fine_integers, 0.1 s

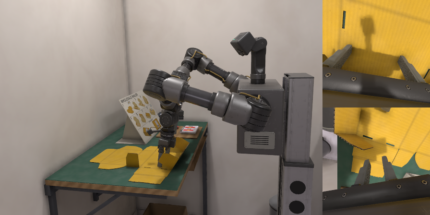R 479 -116 107, 9 -1 -100, 86 50 7, 28. L 480 59 16, 18 0 -98, -3 -100 0, 110. Base. Camera 98 1395 553, 27 -94 -20, -96 -27 -4
47883,-11557,10707,15353,26503,578,2780,47997,5886,1621,31264,-439,2784,10967,0,0,0

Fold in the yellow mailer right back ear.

50247,-12249,9792,13046,27586,484,6180,48003,6008,638,31293,-448,2677,10991,3,0,5
